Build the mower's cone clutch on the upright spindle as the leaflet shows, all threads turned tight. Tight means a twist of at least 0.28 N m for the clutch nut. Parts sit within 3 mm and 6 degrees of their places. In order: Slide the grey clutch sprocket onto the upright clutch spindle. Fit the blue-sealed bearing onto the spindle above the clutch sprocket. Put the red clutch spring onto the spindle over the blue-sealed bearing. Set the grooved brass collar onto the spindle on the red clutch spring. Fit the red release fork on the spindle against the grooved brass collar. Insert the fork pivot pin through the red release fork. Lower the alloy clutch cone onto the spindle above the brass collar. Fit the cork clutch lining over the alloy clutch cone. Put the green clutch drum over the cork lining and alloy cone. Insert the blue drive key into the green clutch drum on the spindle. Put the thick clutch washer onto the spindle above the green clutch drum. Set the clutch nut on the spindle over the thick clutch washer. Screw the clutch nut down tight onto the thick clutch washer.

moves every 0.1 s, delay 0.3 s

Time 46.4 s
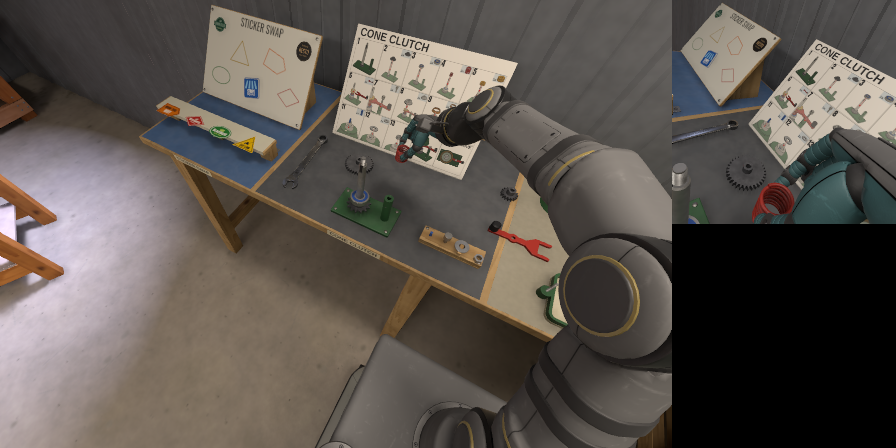C556 R533609372458591500500500600013t513521604i513556605m506538553e555551269

R480498497
hold
hold
hold
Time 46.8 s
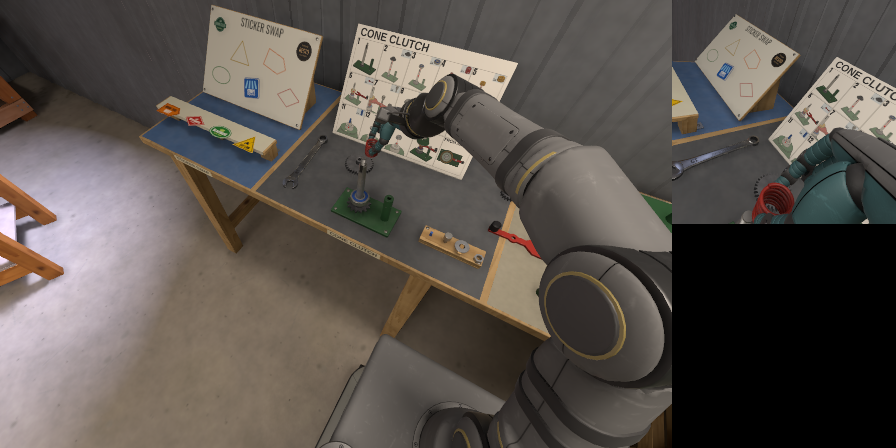C557 R519603369458591500501500600013t513521604i513556605m506538553e552548266

R501499500
hold
R501503500499500501500
R502509500498500501500
R502515500497500501500
R502518500
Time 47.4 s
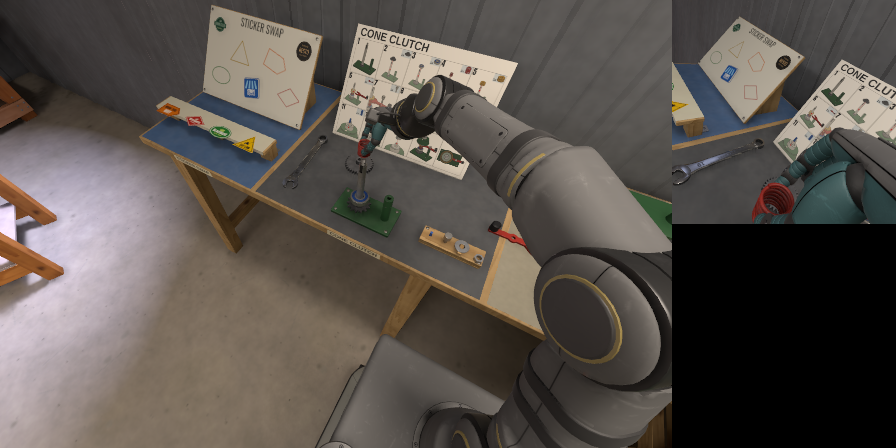C557 R516603369458591500501500600013t513521604i513556605m506538553e551548266

R501520500
R501521500
R501526500
R501533500
